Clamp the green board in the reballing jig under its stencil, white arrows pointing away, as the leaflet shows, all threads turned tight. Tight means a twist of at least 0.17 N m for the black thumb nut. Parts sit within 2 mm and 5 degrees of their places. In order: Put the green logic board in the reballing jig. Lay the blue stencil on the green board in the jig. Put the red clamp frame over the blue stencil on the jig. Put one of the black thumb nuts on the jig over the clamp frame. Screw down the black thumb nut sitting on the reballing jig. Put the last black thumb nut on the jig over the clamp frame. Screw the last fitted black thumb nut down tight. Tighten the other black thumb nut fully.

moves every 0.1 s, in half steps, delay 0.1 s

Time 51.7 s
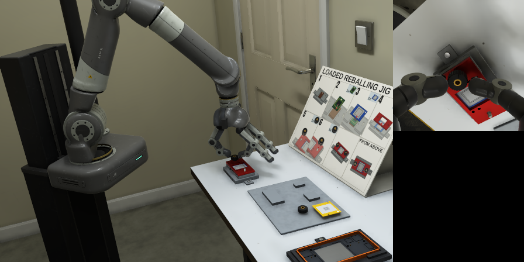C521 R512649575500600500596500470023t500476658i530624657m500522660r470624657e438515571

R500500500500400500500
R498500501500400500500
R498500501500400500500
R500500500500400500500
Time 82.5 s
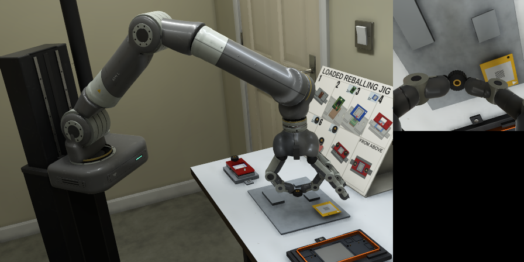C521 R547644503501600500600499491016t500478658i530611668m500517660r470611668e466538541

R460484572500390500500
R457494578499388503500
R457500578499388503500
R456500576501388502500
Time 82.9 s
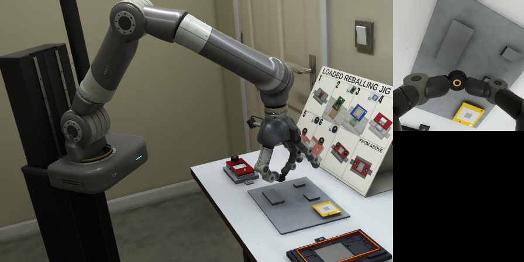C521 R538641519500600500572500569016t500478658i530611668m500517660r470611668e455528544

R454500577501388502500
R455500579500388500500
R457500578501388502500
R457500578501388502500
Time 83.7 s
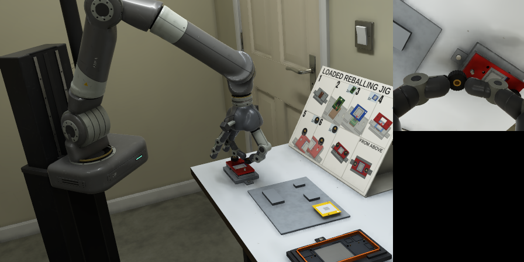C521 R520641551500600499422501562016t500478658i530611668m500517660r470611668e438517549

R489500519503460501500
R495500507500482500500
R499500503500496500500
hold
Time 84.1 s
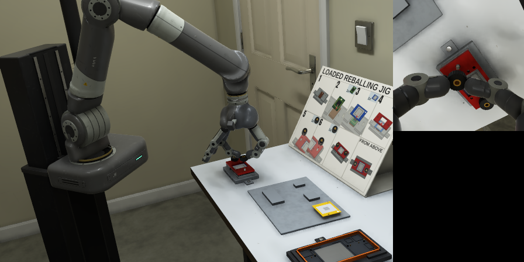C521 R518641555500600500408500539016t500478658i530611668m500517660r470611668e436516549

hold
R499512498
R497524499
R497528499
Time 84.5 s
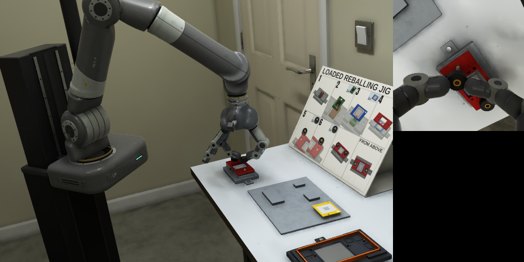C521 R518642555500600500408500539016t500478658i530611668m500517660r470611668e437516549

R498526501
R501522502
R500518500
R500510500
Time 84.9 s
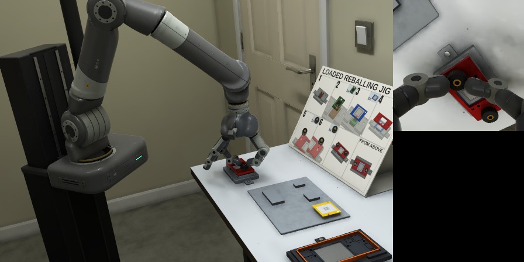C521 R518648555500600500408500539016t500478658i530611668m500517660r470611668e440518547

hold
hold
R500502500500524500500t500503499m500497500
R500502500500550500500i500499500r500498501
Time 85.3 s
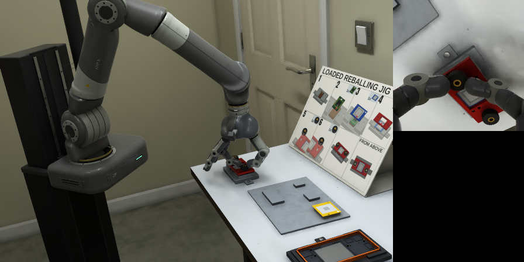C521 R518648555500600500409500541016t500478658i530611668m500518660r470611668e440518547

R500500500500576500500
R498500501500596500500i500498501
R501500502500606500500
R501500502500606500500
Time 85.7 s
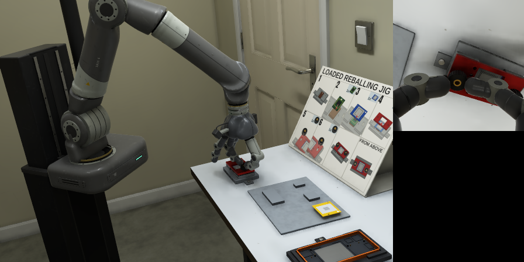C521 R518648555500600500450500587016t500478658i530609668m500518660r470609669e440518551

R501500502500606500500
R501500502500606500500
R500500500500604500500
R500500500500604500500
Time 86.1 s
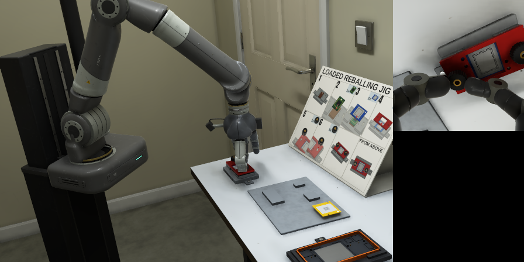C521 R518648555500600500529500596016t500478658i530609669m500517660r470609669e441517555

R502502499500606500500
R502502499500606500500
R502502499500606500500
R502502499500604500500
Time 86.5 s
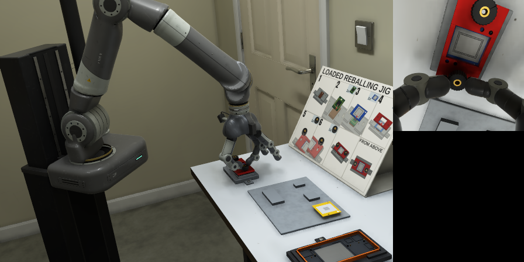C521 R518648555500600500589500545016t500478658i530609669m500518661r470609669e442517559

R502500499500604500500
R502500499500606500500
R500502500500606500500
R500502500500604500500
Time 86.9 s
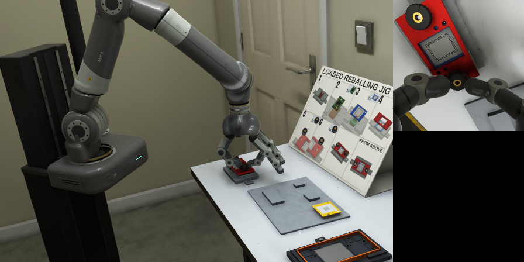C521 R518648555500600500594500466016t500478658i530609669m500518661r470609669e442517563

R499502498500604500500
R499502498500606500500
R499502498500606500500
R499502498500606500500e505502527
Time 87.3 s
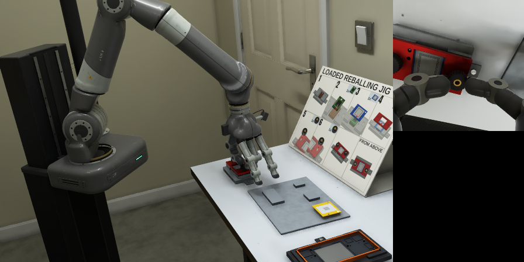C521 R518648555500600500540500408016t500478658i530609669m500518661r470609669e443517567

R499502498500606500500
R500502500500604500500
R499502498500604500500
R498502501500604500500
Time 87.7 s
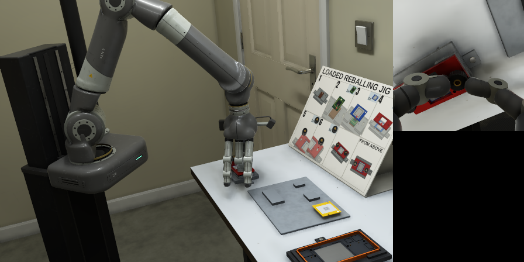C521 R518648554500600500461500408016t500478658i530609669m500518661r470609669e443517573

R498500501500606500500
R498500501500606500500
R498502501500604500500
R498502501500606500500
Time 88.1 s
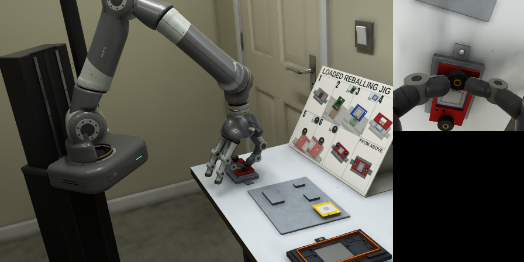C521 R518648554500600500407501465016t500478658i530609669m500518661r470609669e444518578

R498502501501608502500
R498502501501594502500
R498502501500572500500e506512539
R500502500500542500500
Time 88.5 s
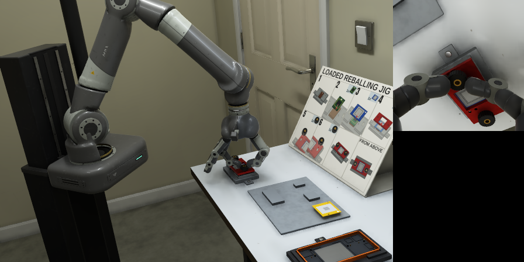C521 R518648555500600501405500531016t500478658i530609669m500518661r470609669e445519584

hold
hold
R500500500498474501500r500499500
R500502500498448501500t500501499m500499499
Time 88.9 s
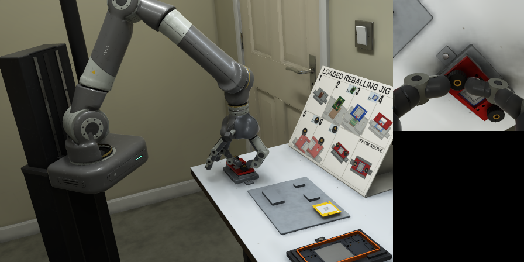C521 R518648555500600500412500547016t500478658i530609669m500518661r470608669e446521588

R500502500500420500500t500499500m500501500r500501500
R499500498500398500500t500498500m500502500r500501500
R500500500502390499500t500496500m500504501
R500500500502390499500
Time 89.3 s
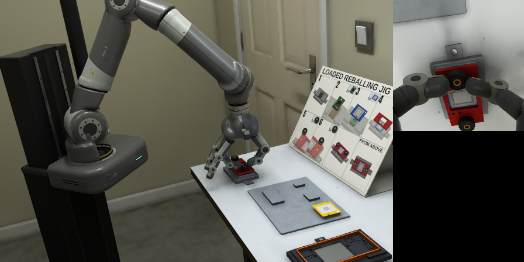C521 R518649555500600500401500483018t500477658i530609669m500519660r470609669e445519583

R502500499500392500500i500501499m500504500r500501499
R502500499500394500500t500500499i500508494m500502500r500508494
R502500499500394500500t500501500i500512492r500512491
R501498497500394500500i500511492r500512491
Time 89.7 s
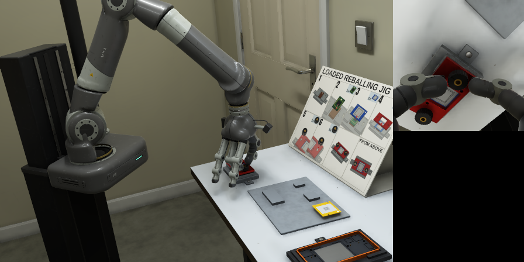C521 R518649555500600500446500416024t500475658i530612666m500522661r470612666e444518576

R500498500502396499500i500509493r500509493
R500500500502396499500m500500499
R500500500500396500500i500503497r500503498
R500500500500396500500i500505496
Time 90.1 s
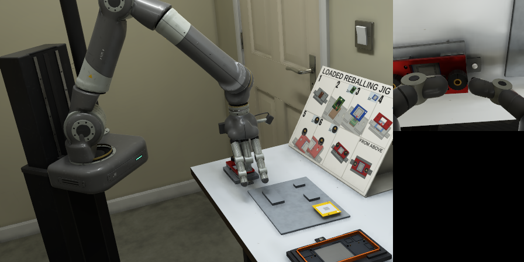C521 R518649554500600500524500403023t500476658i530621661m500522660r470623658e443517571

R503500501500394500500r500501499
R502500499500394500500
R500500500500396500500i500504496
R498500501500396500500
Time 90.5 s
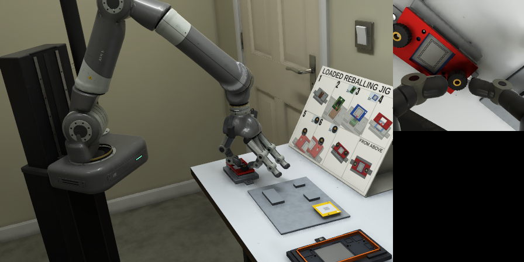C521 R518649555500600500587500451023t500476658i530623659m500522660r470624657e443517566

R500500500500394500500
R501500502500396500500i500504496
R501500502500396500500i500503497
R498500501500396500500
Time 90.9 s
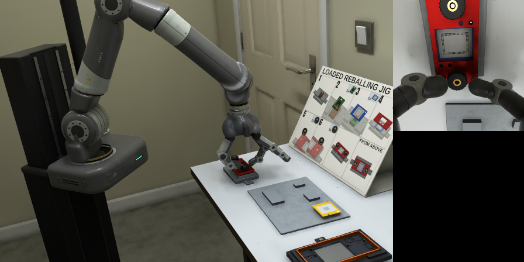C521 R518649555500600500596500529023t500476658i530622660m500522660r470625657e442517562

R498500501500394500500
R498500501500394500500
R500500500500396500500i500503497e501500488
R499500498500396500500
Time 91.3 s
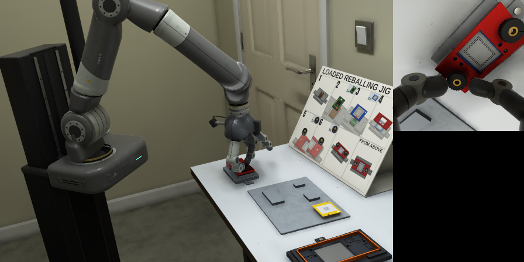C521 R518649555501600500545500589023t500476658i530621661m500522660r470625657e441517558

R498500501500396500500
R497500499498396501500i500503497
R499500498500394500500
R500500500500394500500i500503497
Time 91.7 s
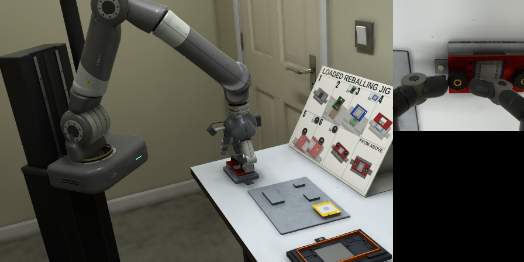C521 R518649555500600500466500594023t500476658i530619662m500522660r470625657e441517554

R499500498500396500500i500503497
R500500500500412500500i500506494
R500500500500434500500
R500500500500462500500
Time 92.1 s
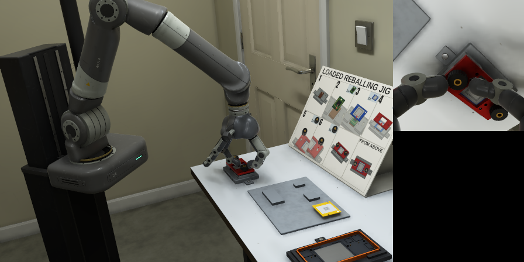C521 R518649555500600500416500554023t500476658i530618663m500522660r470625657e441518550

hold
hold
Rt500502500m500498500
Rt500505500m500495500
hold
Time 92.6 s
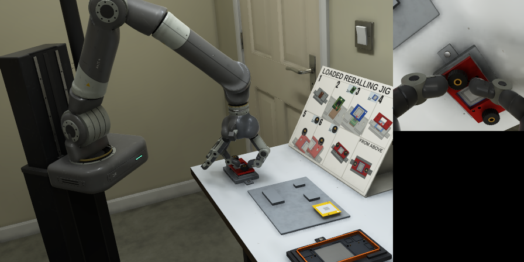C521 R518649555500600500408500539023t500476658i530619662m500522660r470625657e441518548

Rt500504500m500495500
Rt500499500m500499500
Rt500501498i500504497m500497498r500497503
Ri500501499r500493506
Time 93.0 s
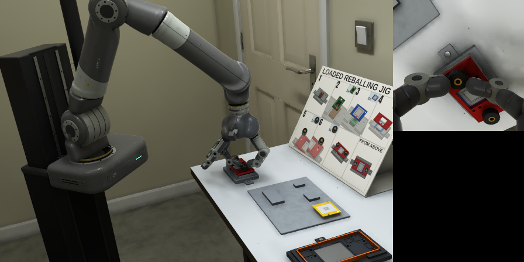C521 R518648555500600500408500539017t500478658i530619662m500519660r470625657e441518549

Rt500502499i500499501m500496499r500493506
R499500498500502500500i500496503r500492506
R500500500500518500500i500495504r500493505
R500500500500542500500r500493505
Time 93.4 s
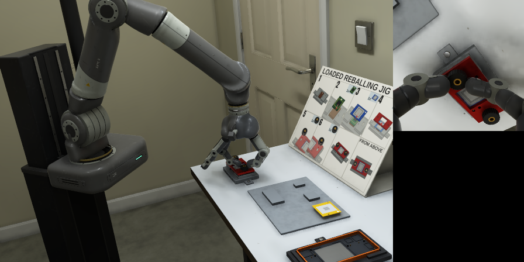C521 R518649555500600500409500541017t500478658i530618663m500518660r470617664e440518549

R500500500500570500500t500503499i500496503r500493505
R500500500500594500500
R500500500500604500500
R500500500500606500500
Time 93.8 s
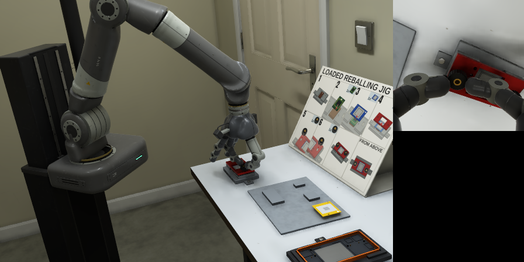C521 R518649555500600500447500585017t500478658i530614666m500518660r470609669e441517552

R500500500500606500500
R500500500500604500500i500498501m500497498r500499500
R500502500500604500500
R500502500500606500500
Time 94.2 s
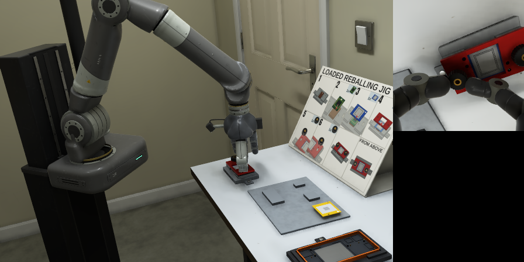C521 R518649555500600500515500599017t500478658i530613667m500518660r470608669e441517556

R500500500500606500500t500502499i500497502
R500500500500606500500
R500500500500606500500
R500500500500604500500
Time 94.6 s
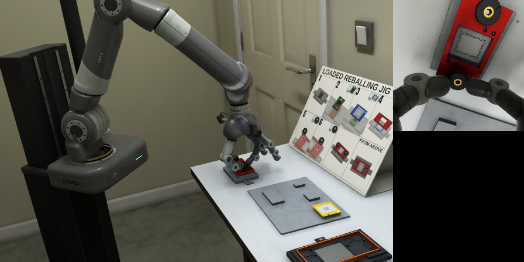C521 R518649555500600500588500548017t500478658i530609669m500518660r470608669e442517560

R500500500500604500500
R499500498500606500500
R499500498500606500500
R499500498500604500500e502502526
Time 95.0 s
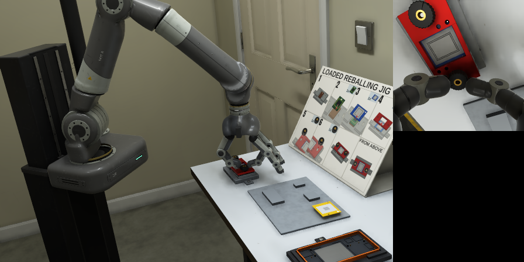C521 R518649555500600500595500470017t500478658i530609669m500519660r470608669e443517564

R499500498500604500500
R499500498499606498500
R499500498499606498500
R498500501500604500500
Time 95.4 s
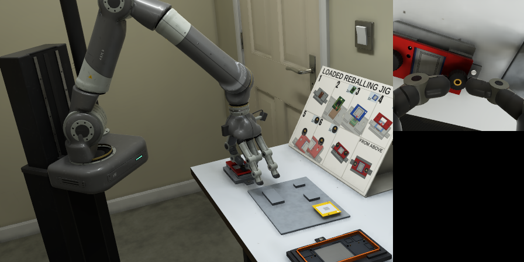C521 R518649555500600500544500410017t500478658i530609669m500518660r470608669e443517569

R500502500500604500500
R500502500500606500500
R498500501500606500500
R498500501500604500500
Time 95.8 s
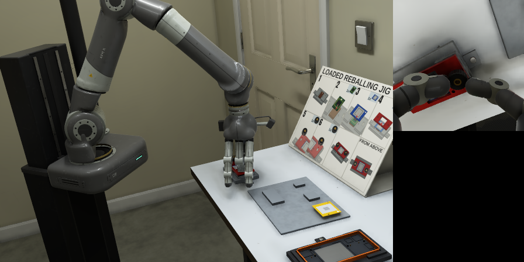C521 R518649555500600500465500406017t500478658i530609669m500518660r470608669e443517574

R498500501500604500500
R500500500500606500500
R500502500500610500500
R500500500500610500500
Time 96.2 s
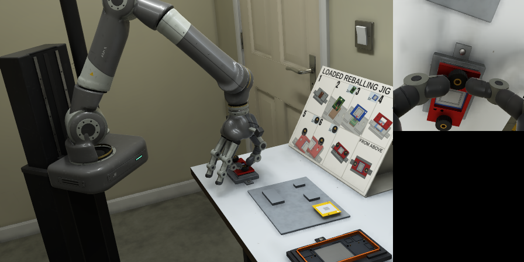C521 R518649555500600500408501461017t500478658i530609669m500518660r470608669e444518579

R498500501501610502500
R500502500500596500500
R500502500500572500500e509514545
R500500500500544500500
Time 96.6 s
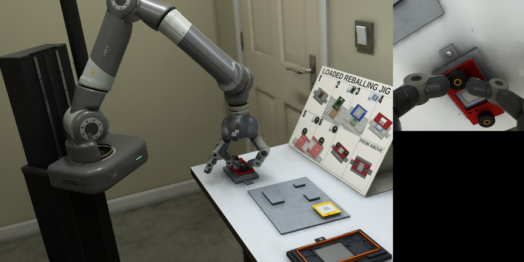C521 R518649555501600500407500537017t500478658i530609669m500518660r470608669e445520586

hold
R500500500500502500500
hold
hold
hold
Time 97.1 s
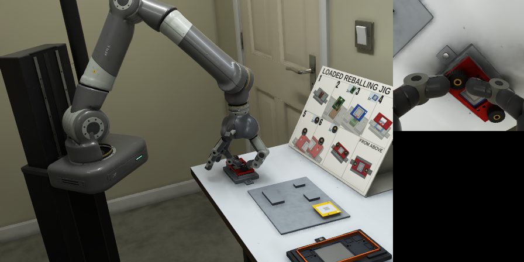C521 R518649555500600500413500548017t500478658i530609669m500518660r470608669e446522591

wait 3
R500500500500476500500i500499500m500497499
R500500500500450500500t500501500m500499500
R499500498500422500500t500499500i500501500m500501500
R499500498500400500500t500498500i500501500m500502500
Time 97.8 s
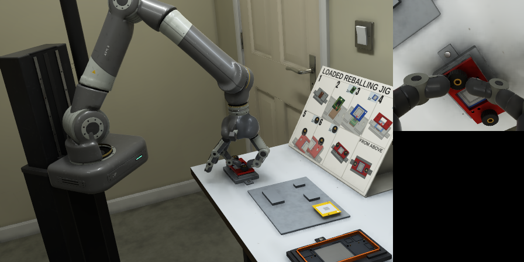C521 R518649555500600500405500531017t500478658i530607670m500518660r470608669e446521589

R499500498500390500500t500497500i500502499m500503500r500502499
R500500500500390500500t500498500i500508494m500503500r500509494
R500500500500392500500i500511491r500512492
R502500499500394500500i500512491r500512491
